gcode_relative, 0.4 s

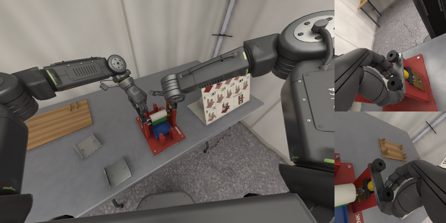R 508 -76 928, 0 0 -100, 92 -39 0, 27, tips 11 19 104, 19 59 105, 5 59 105, -8 34 50, -18 33 45. L 491 91 929, 0 0 -100, 66 75 0, 31, tips 14 -17 104, 20 -60 105, 5 -60 105, -8 -34 51, -18 -33 47. Base. Camera 131 -7 1332, 64 -6 -77, -9 -100 0

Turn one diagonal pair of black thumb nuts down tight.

T1 G91 G1 X-0.4 Y0.4 Z0.0 A0.0 B0.2 C44.6 S28.7
T1 M100 (thumb) 0.9 -1.1 0.0
T1 M100 (index) 1.0 1.1 0.0
T1 M100 (middle) 0.0 0.9 0.0
T1 M100 (ring) 0.0 -0.1 2.9
T1 M100 (little) -0.2 0.0 0.9
T2 G91 G1 X0.4 Y-0.3 Z-0.5 A0.3 B0.0 C38.4 S31.0
T2 M100 (thumb) 0.3 -1.9 -0.1
T2 M100 (middle) 1.0 -1.6 0.1
T2 M100 (ring) -1.0 0.1 3.0
T2 M100 (little) -0.2 0.0 1.7
